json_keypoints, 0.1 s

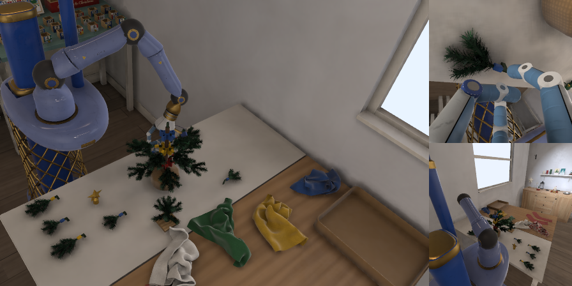R 299 303 47, 2 -49 -87, 4 -87 49, 22, tips 0 19 123, 17 9 146, -16 9 146. Base. Camera 1255 -392 1211, -48 55 -68, 66 74 13
{"arm": {"points": [296.7, 362.2, 151.3, 298.2, 321.6, 36.4, 300.0, 285.0, 57.1], "thumb": [0.0, 19.4, 123.2], "index": [16.8, 9.2, 146.4], "middle": [-16.1, 9.1, 146.5]}, "base": [0.0, 0.0, 0.000]}

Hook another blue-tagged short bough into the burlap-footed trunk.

{"arm": {"points": [296.1, 362.4, 127.0, 297.4, 321.7, 12.2, 298.8, 285.3, 32.8], "thumb": [0.0, 19.3, 123.2], "index": [17.0, 9.1, 146.7], "middle": [-16.2, 9.2, 146.4]}}
